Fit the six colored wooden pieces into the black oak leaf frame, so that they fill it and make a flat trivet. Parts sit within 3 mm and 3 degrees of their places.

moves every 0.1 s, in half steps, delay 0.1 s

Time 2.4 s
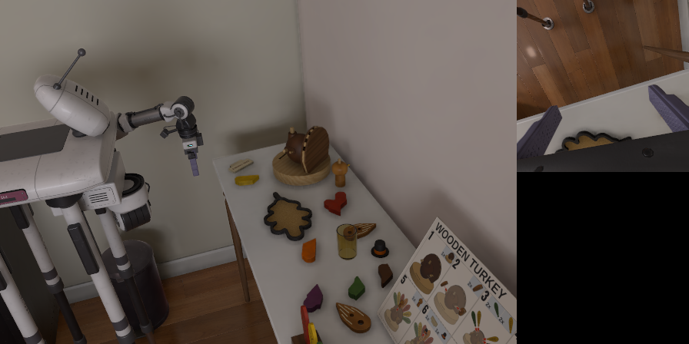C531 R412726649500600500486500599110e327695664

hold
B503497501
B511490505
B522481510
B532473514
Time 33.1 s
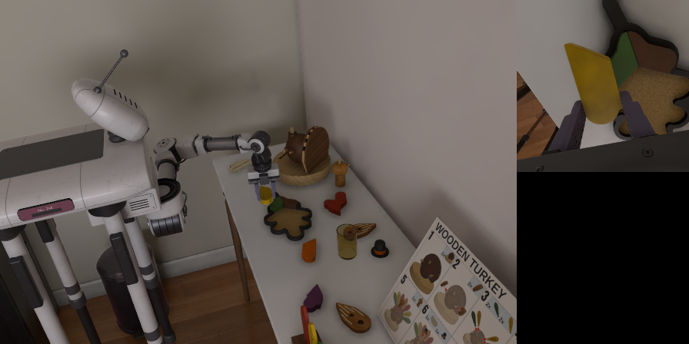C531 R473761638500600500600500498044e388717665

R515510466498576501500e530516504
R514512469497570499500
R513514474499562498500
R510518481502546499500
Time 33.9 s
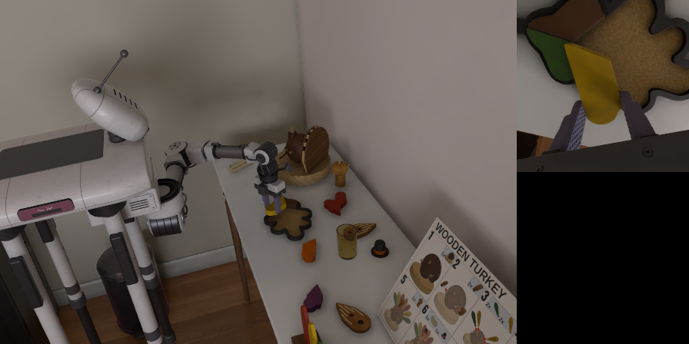C531 R477767628500600499569500428044e397723666

hold
R500506500
R499514503
R499520503
R500522500e496504500
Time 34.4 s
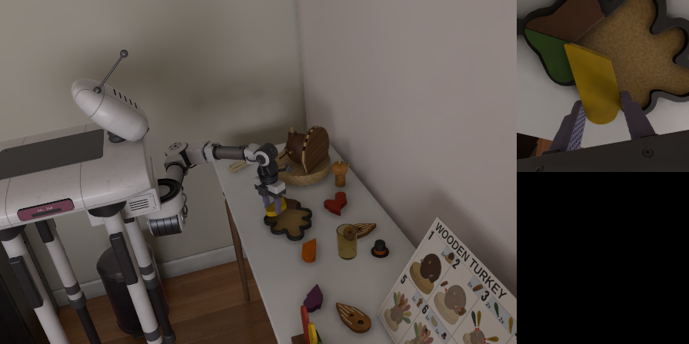C531 R477768628500600499570500428044e397724666

R500522500
R500520500
R500518500
R499518498
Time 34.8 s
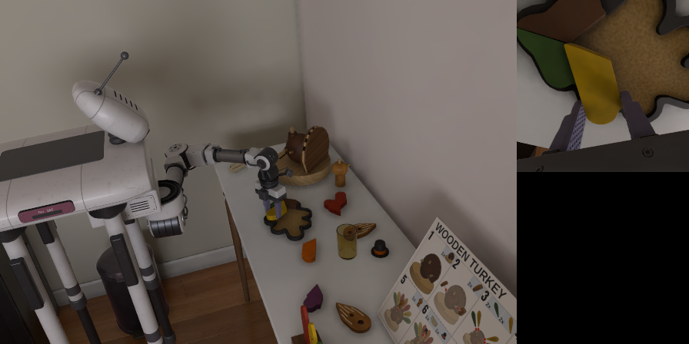C531 R477773629500600499570500428044e397725666

R498512501
R497508499
hold
hold
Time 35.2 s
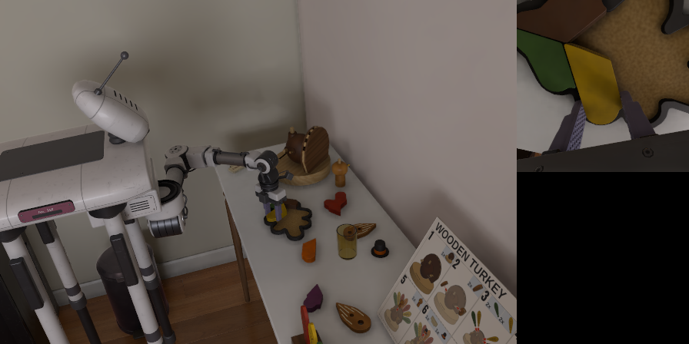C531 R477775629500600499570500428044e396727666

hold
R498502501500502500510
R498502501500502500508
hold
R500502500
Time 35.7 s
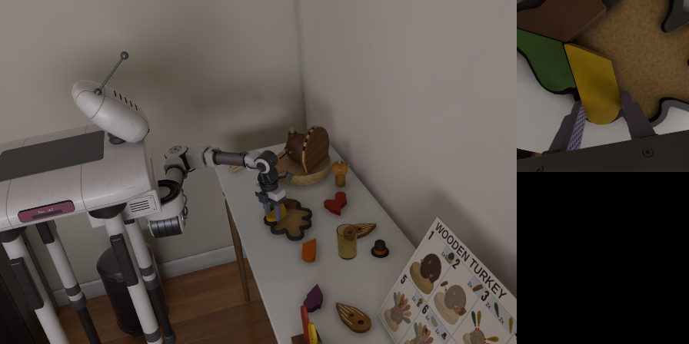C531 R477776629500600499569499428050e396727666

hold
hold
R500490500
R501474497500498500500
R504458486500486500519
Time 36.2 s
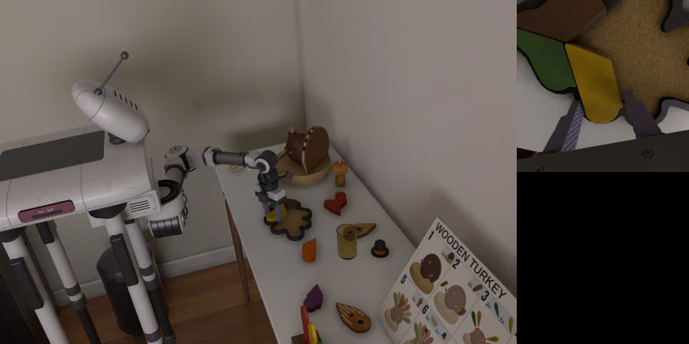C531 R477773628500600499569500428052e396726666

R508450470500466500500
R511454452500446500500e536458495
R514468436501434502500e547454494
R515480426498430501500e554458490
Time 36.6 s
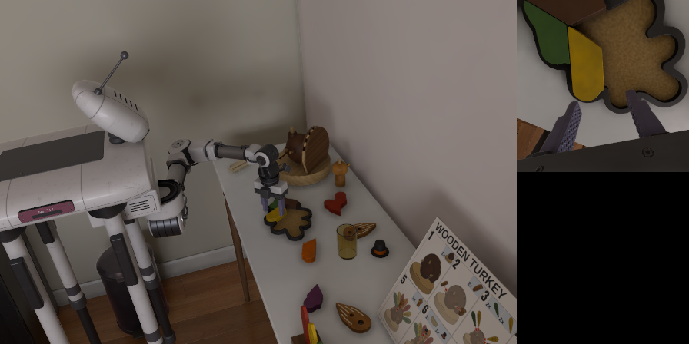C531 R479765621500600499587500450064e400721665

R516490424498428501500e555460487
R517496425500426500500e557460483
R516498424500426500500e561466481
R518498423500428500500e561462478
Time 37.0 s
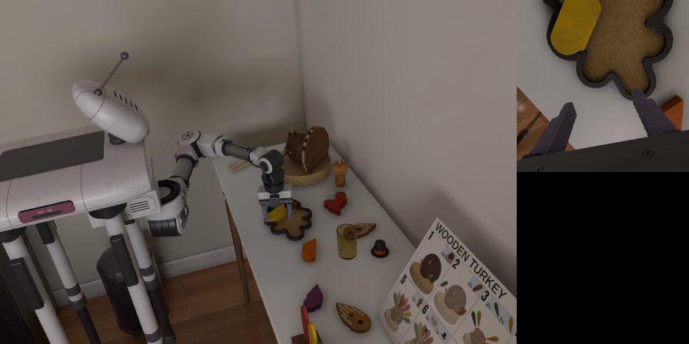C531 R482763605500600500600500499071e412712663

R518500423500428500500e564464475
R519500424500426500500e562462471
R517500425500426500500e561458465
R516498424500426500500e562466464
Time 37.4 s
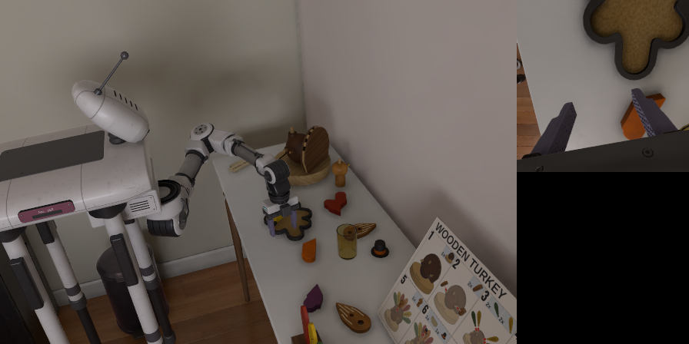C531 R486763589500600500587501550071e425704657

R516498424500426500500e569496467
R518500423497426499500
R519500424497428499500e568504461
R519498424500428500500e569504456
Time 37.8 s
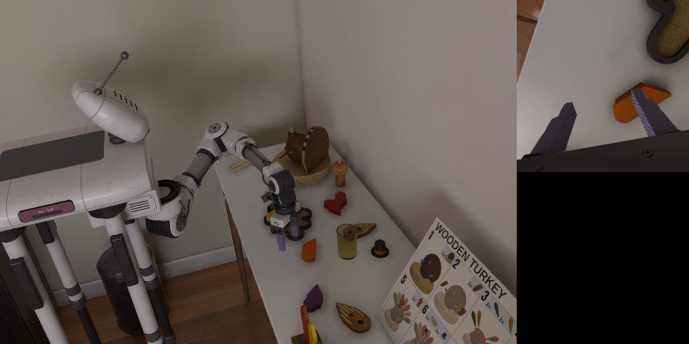C531 R490763574500600499550501587071e439700650

R516500424500426500500
R516502424500426500500e562498448
R516500424500426500500e563506445
R518498423500428500500e558498441
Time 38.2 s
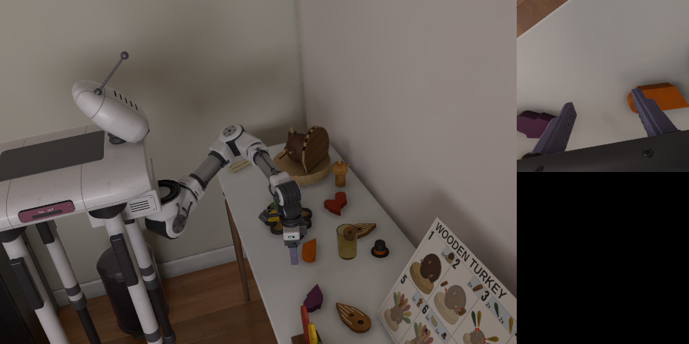C531 R494763556500600500493500600071e456700637

R519500424500428500500e554500441
R516500424499426498500e551506440
R516502424499426498500
R519502424500428500500
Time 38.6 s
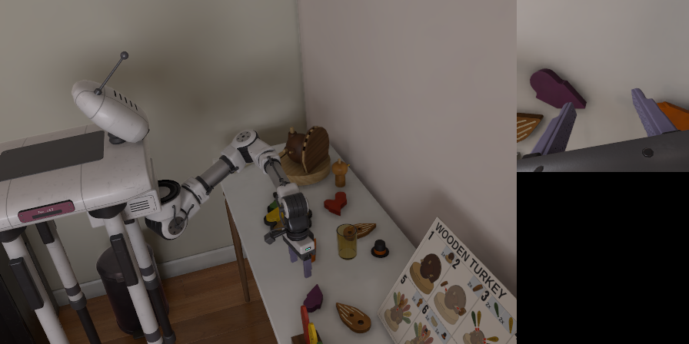C531 R498763542500600500450500586071e465700627

R519504424500428500500e544512436
R516512428499430498500e541522439
R514520436499436498500e531512443
R510526453500448500500
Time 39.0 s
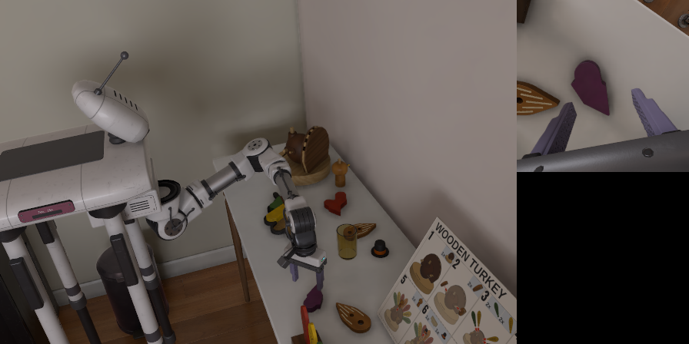C531 R501764526500600500414500551071e474702613

R506530471500466500500
R502526487499482498500
R501514497
hold
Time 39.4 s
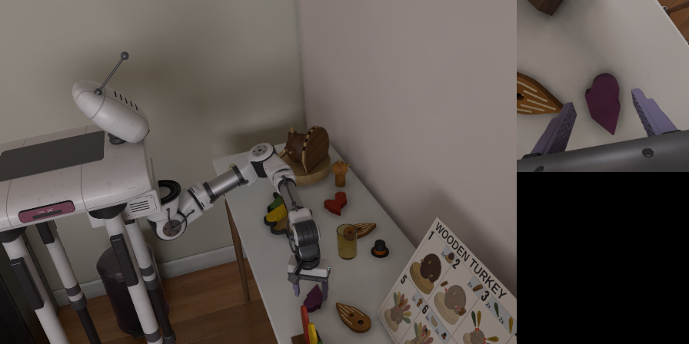C531 R503770521500600500405500531071e477703607

hold
R501510497
R501522497
R501530497
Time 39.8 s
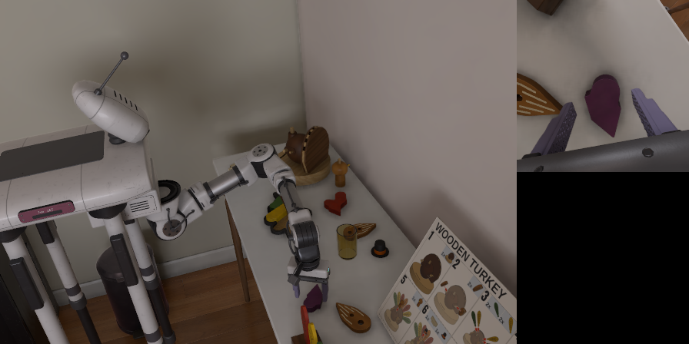C531 R503771521500600500405500531071e477704607

R500530500500500500460
R500524500500500500460
R500516500500500500460
R499508498
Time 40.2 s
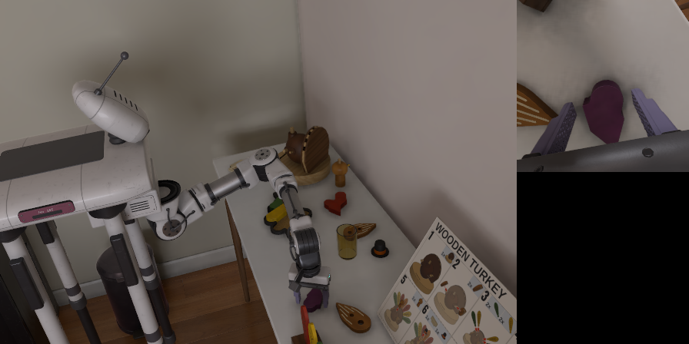C531 R503777521500600500405500531067e478707606

R499502498500500500460
R500500500500500500460
R500500500500500500490
R500500500500500500490
R500500500500500500490
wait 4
R500482500e496484500
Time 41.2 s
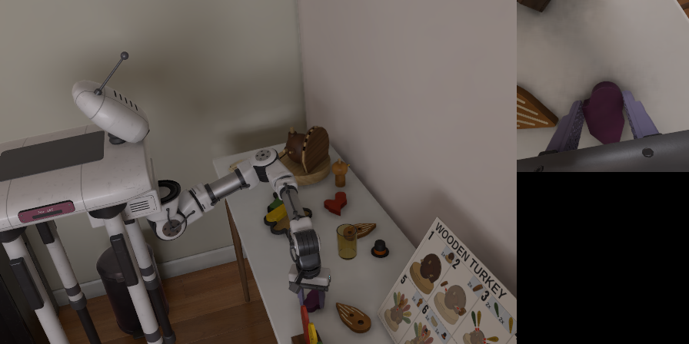C531 R503777520500600500405500531048e479708606

R499462505e491474505
R497442523e482468522
R493436543e473468541
R488446572e461474564
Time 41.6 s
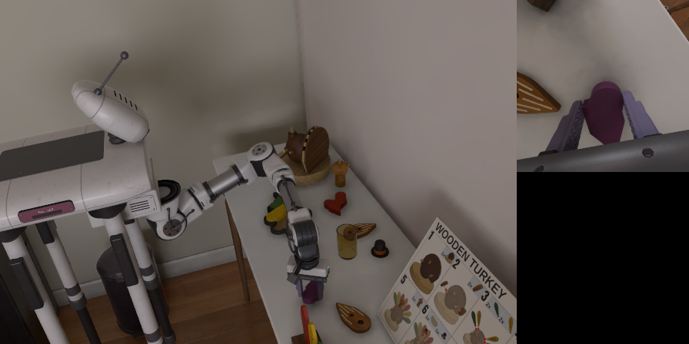C531 R502769523500600499405501531048e477703608

R482462593501502502500e450484585
R480480606e441494594
R480490609500502500500e435498591
R480498609500502500500e429504589
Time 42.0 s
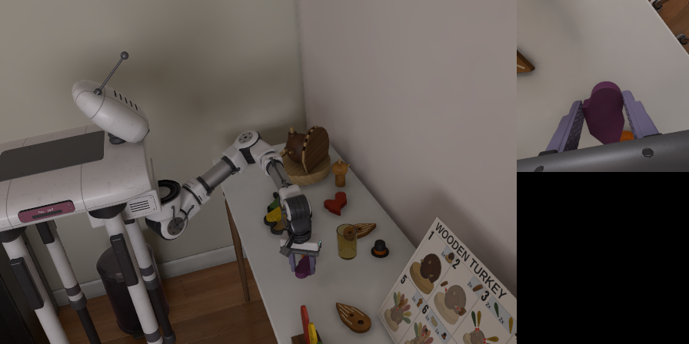C531 R498762543500600499405500532048e467699624

R480498609e427508581
R480498609501502502500e422510577
R480498609e416510571
R480498609501502502500e413512566
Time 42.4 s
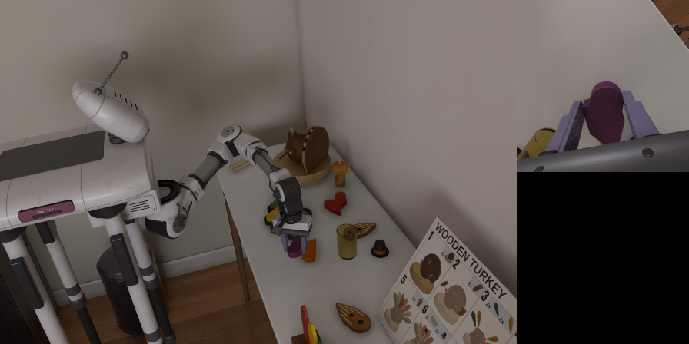C531 R494761565500600499406500534048e451701642

R479498607500504500500e409514559
R479498607
R480498609
R480500609503502501500
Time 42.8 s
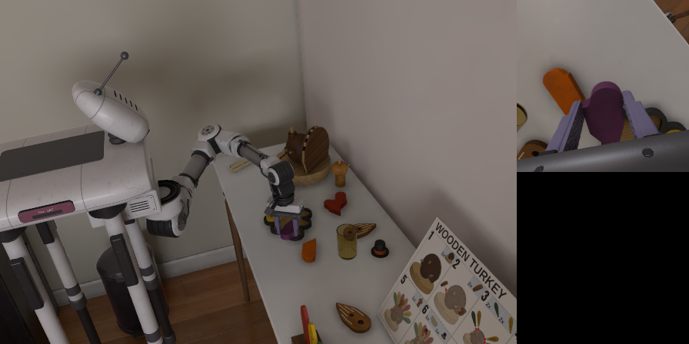C531 R489761588500600499406501535048e432704655

R479504607e412518532
R481510599e420518525
R485518585500502500500e434518517
R489526557e456518512
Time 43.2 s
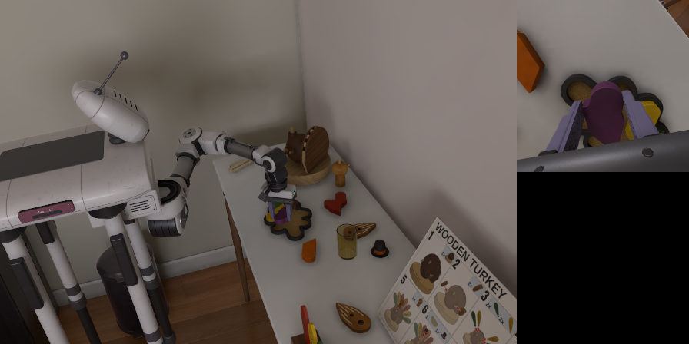C531 R485762609500600500407500536048e414709662

R494528529
R499518510
hold
R500500500
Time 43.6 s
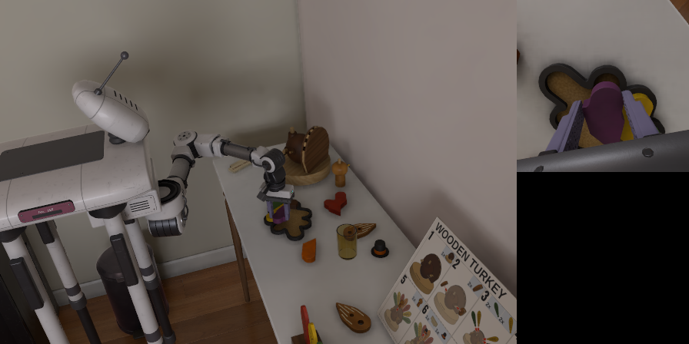C531 R483767615500600500407500537048e408712663

hold
R500502500
R500508500
R497514499
R497518499
R499522498
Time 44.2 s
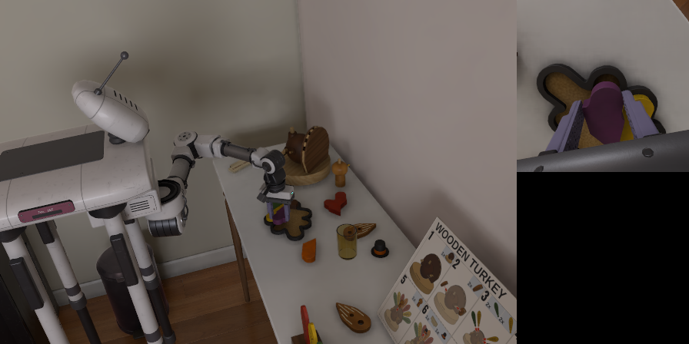C531 R483768615500600500407500537048e408713664

R500522500
R500522500
R500518500
R499516498
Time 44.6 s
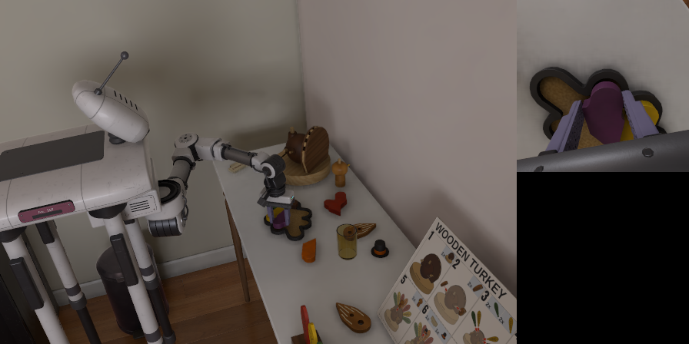C531 R483773615500600500407500537048e408715664

R497512499
R497508499
R497504499
hold
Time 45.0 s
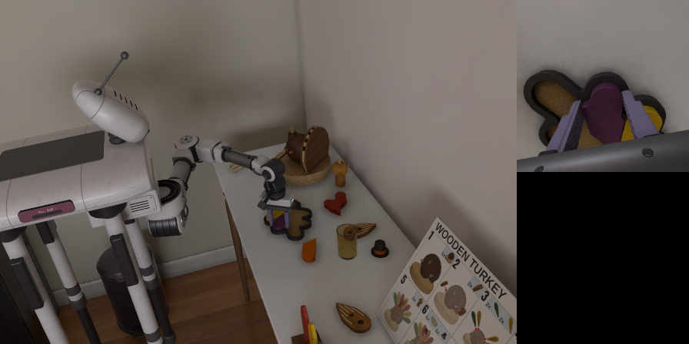C531 R483776615500600500407500537048e407717664

hold
R499502498500500500510
R499502498500500500508
hold
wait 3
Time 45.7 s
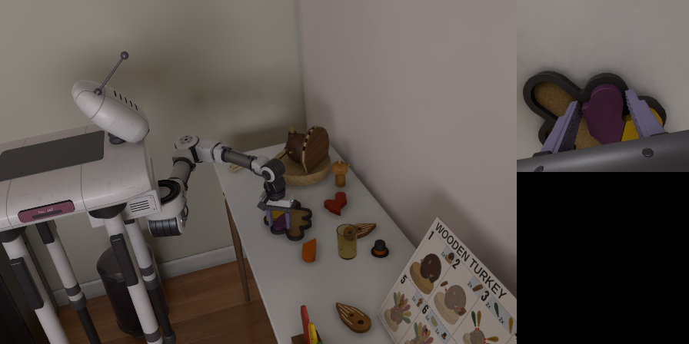C531 R483776615500600500407500537056e407717664

R500490500
R500476500
R506460490500498500510
R516450475501494502500e529464490
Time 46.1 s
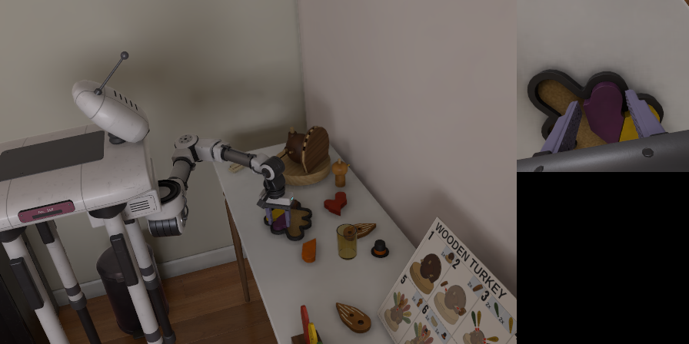C531 R483771614501600500407501537056e408715664

R529450453501490502500e553458483
R540462433500488500500e571468480
R546478420500486500500e586478473
R548490419500486500500e589480467
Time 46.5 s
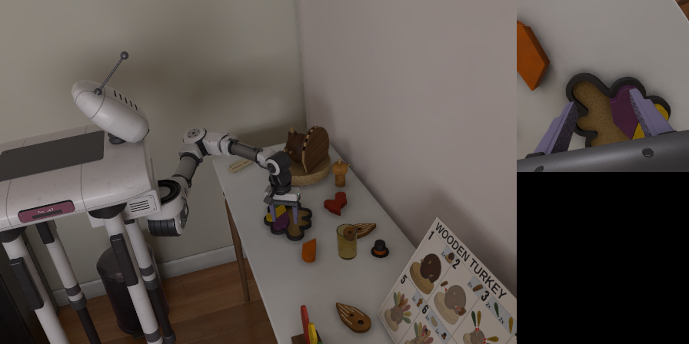C531 R489763604500600500405500530066e417709661

R549498416498486501500e588482461
R549502416497486499500
R545510421499486498500
R539522431500486500500
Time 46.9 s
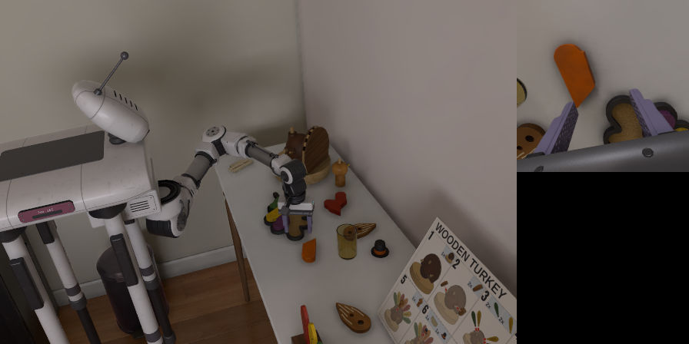C531 R500763587500600499402500520066e436705653

R528528449500490500500
R516530472
R507524489499498498500
hold
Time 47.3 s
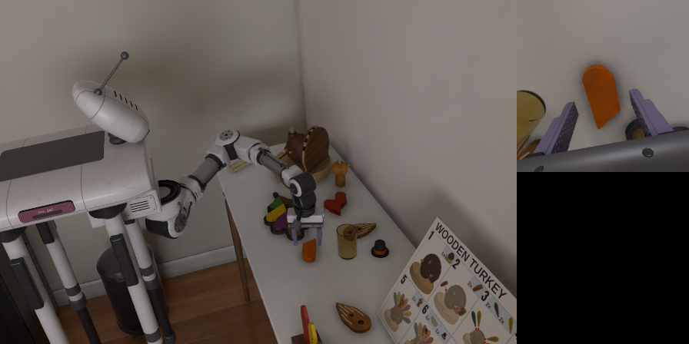C531 R505769578499600500401500514066e447707647

R500504500
hold
hold
hold
R500510500e502496496
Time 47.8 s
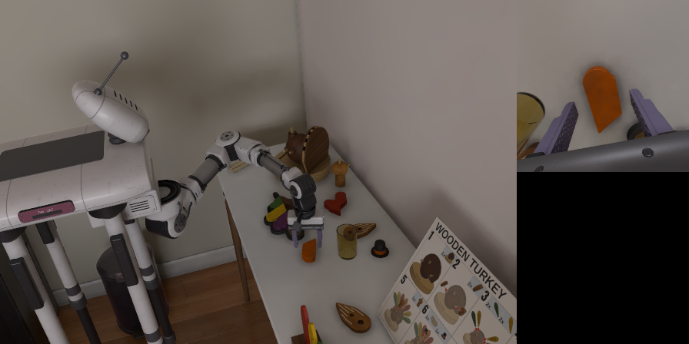C531 R505770578500600499401500514066e448708647

R500520500
R500528500
R500530500500498500460
R500524500500498500460
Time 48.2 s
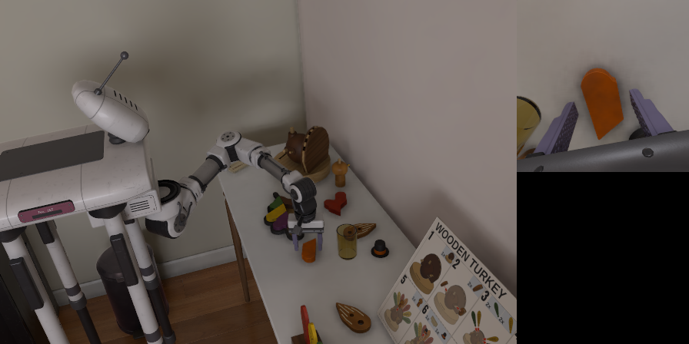C531 R505774578500600499401500514066e448709647

R498516501500500500460
R498508501
R500504500500500500460
R500500500500500500460
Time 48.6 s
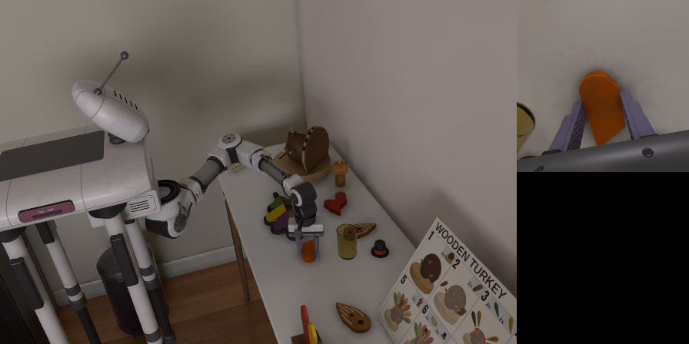C531 R505777578500600499401500513043e448711647

R500500500500500500490
R500500500500500500490
R500500500500500500490
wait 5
R499500503 B500499500
R497500506 B500497500
R496500509 B501495500
R495500512 B501493500
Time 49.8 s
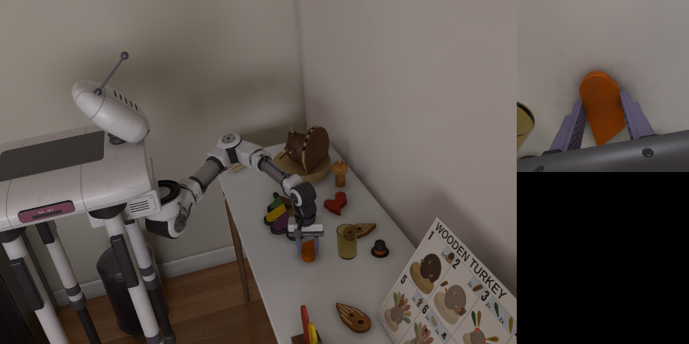C531 R505777578500600499401500513043e448711647

R493500516 B502491500
R492500518 B502490500
R491500521 B502489500
R491500524 B502488500
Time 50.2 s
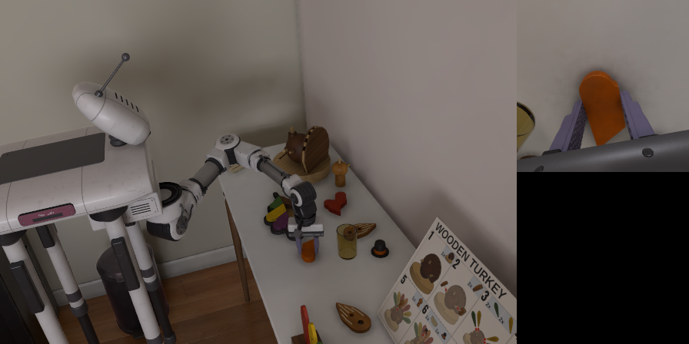C531 R505777578500600499401500513043e447711646

R490500527 B502486500
R488500528e476494511 B503485500
R487500530 B503484500
R487500530 B503484500
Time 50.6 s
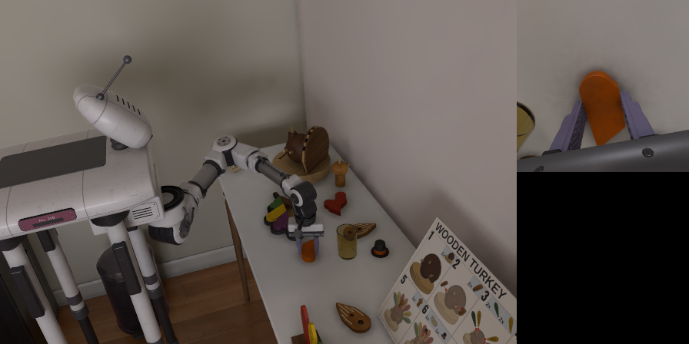C531 R505777578500600499401500513043e444711644

R487500530 B503484500
R487500530 B503484500
R487500533 B503483500
R486500531 B503483500
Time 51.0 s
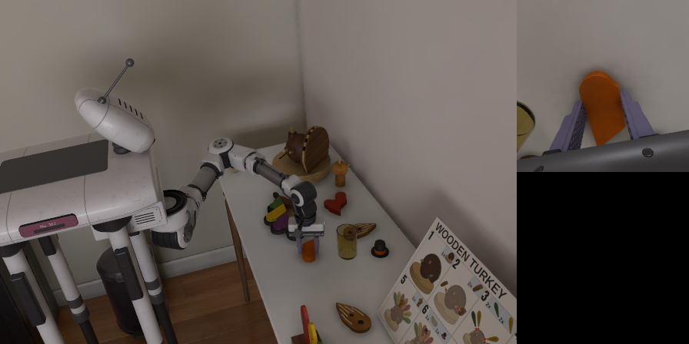C531 R505777578500600499401500513043e441711640

R487500530 B503483500
R489500529 B503484500
R489500529 B503485500
R490500527e476492507 B502486500
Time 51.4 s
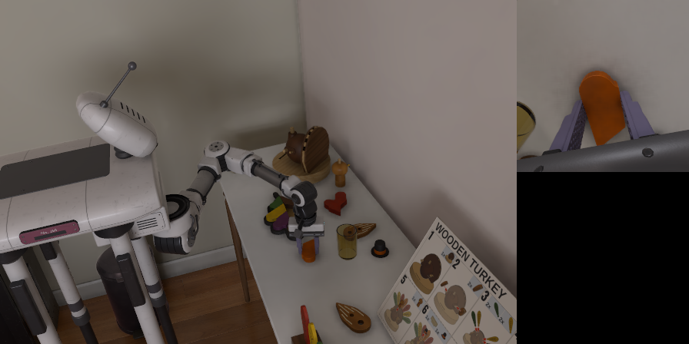C531 R505777578500600499401500513043e437712637

R489500525e476492507 B502487500
R490500522 B502488500
R491500521 B502489500
R494500517 B502490500
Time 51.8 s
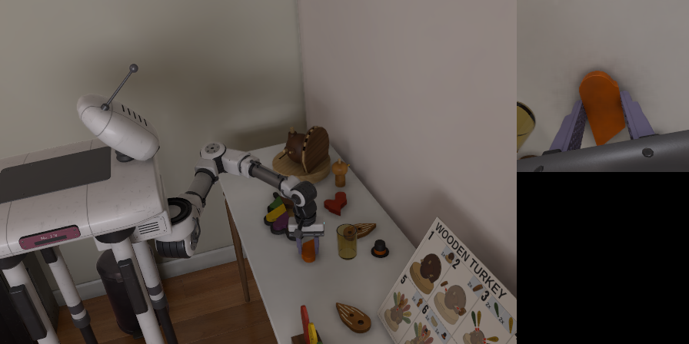C531 R505777578500600499401500513043e434711633

R494500513 B502492500
R495500512 B501494500
R496500509 B500496500
R499500505 B500497500
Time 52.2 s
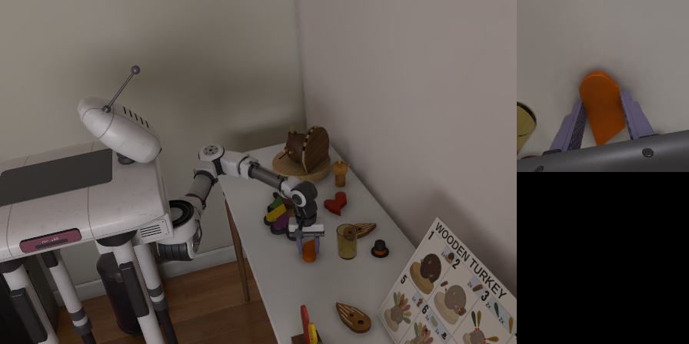C531 R505777578500600499401500513043e433712631

hold
hold
hold
R500484500
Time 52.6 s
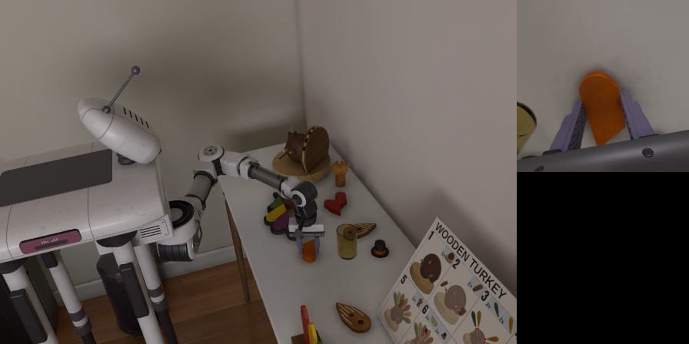C531 R505777578500600499401500513043e433712630

R499466503500498500500
R499446519500484500500
R497438539500466500500
R496444565500450500500e456464500
